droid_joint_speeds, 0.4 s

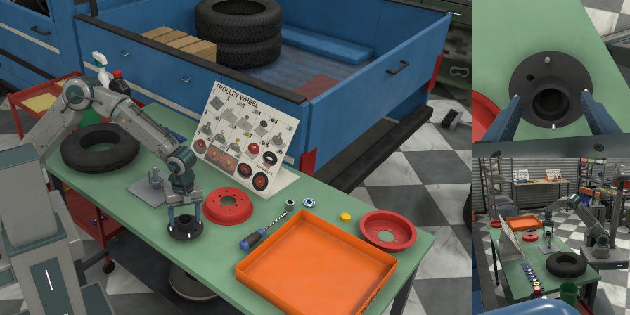R joints 104 38 -37 91 25 60 -136, -288 -423 936, 0 1 -100, 21 98 1, 70. Torso joints 473. Base. Camera -1311 23 1939, 70 -43 -57, -52 -85 1

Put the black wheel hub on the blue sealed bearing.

[0.01, 0.01, 0.01, 0.01, 0.01, -0.02, -0.01, 0.36, 0.000, 0.000, 0.000, 0.000]
